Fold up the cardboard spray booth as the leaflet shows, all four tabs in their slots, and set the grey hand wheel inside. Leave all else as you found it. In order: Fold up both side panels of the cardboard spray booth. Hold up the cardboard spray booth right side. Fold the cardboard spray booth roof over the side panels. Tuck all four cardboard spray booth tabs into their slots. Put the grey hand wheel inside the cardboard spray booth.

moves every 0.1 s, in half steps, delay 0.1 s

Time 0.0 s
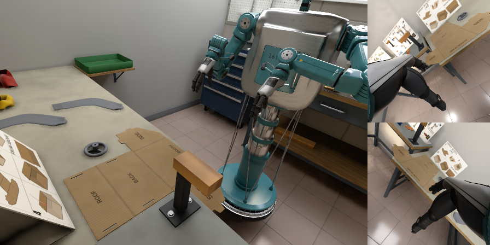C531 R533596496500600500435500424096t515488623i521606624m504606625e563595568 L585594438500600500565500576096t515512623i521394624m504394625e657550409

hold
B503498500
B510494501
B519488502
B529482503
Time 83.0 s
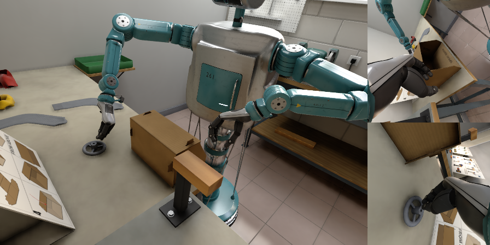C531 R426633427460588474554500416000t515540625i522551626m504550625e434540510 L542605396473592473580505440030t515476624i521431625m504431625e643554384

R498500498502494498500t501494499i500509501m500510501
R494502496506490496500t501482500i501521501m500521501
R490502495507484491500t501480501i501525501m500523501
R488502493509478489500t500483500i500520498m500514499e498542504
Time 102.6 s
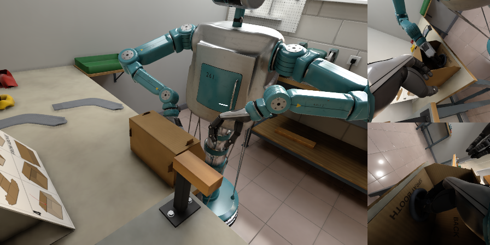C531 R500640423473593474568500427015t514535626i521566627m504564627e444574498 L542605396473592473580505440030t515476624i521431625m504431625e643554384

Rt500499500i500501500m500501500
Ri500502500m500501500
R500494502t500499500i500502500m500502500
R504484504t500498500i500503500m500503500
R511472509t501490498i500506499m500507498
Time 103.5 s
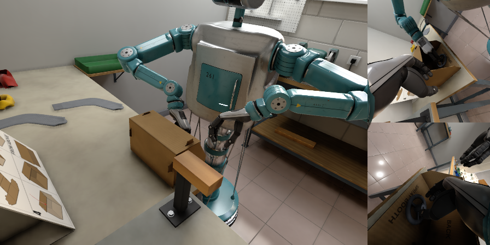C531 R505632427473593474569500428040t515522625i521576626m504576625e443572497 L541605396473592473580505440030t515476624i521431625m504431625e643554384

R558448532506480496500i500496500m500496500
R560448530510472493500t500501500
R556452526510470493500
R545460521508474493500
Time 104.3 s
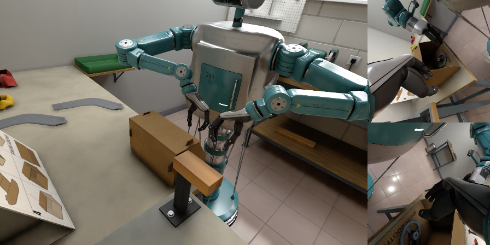C531 R523617436486596476586500449036t515522624i521572625m504572625e443561488 L542605396473592473580505440030t515476624i521431625m504431625e643554384

hold
hold
hold
hold
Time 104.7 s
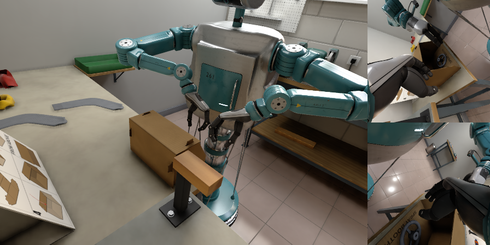C531 R523617436486596476586500449036t515522624i521572625m504572625e443561488 L542605396473592473580505440030t515476624i521431625m504431625e643554384

hold
hold
hold
hold
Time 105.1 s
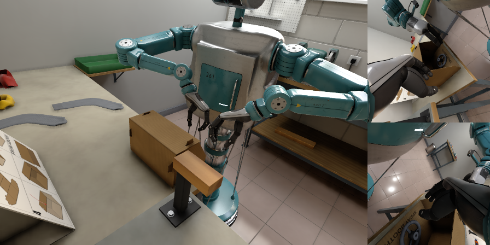C531 R523617436486596476586500448036t515522624i521572625m504572625e443561488 L542605396473592473580505440030t515476624i521431625m504431625e643554384

done
